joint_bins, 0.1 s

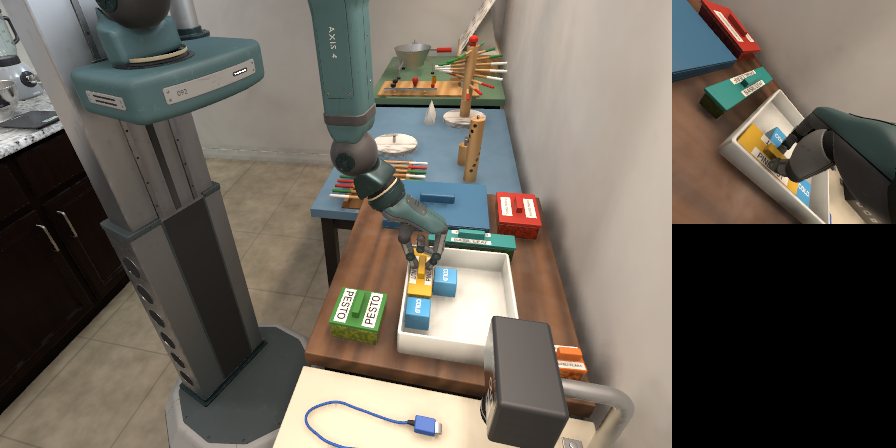R joints -10 64 113 -36 -12, 545 90 62, 6 -12 -99, 94 33 2, 2, tips 15 36 124, 16 60 125, 6 45 64. Torso joints 881. Base. Camera 746 -420 538, -49 65 -58, 83 56 -7

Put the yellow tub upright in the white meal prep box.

128 127 129 128 128 16 128 126 128 128 130 128 128 128 128 128 128 128 128
